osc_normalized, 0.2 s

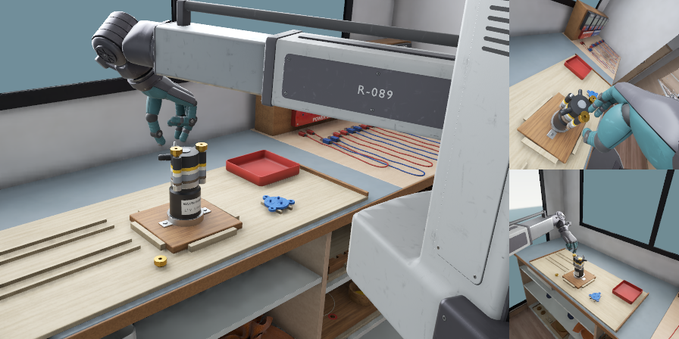R 583 359 232, 1 0 -100, 42 -91 0, 30, tips 14 25 121, 24 70 123, 6 70 123, -9 32 78, -18 32 70. Base. Camera -399 533 572, 87 -31 -38, -32 -95 3

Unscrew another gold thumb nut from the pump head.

[0.045, -0.038, 0.000, 0.001, 0.002, -0.333, 0.35, 0.000, 0.000, 0.000, 0.000, 0.000, 0.000, 0.000, 0.000, 0.000, 0.000, 0.000, 0.000, 0.000, 0.000, 0.000, 0.000, 0.000, 0.000]
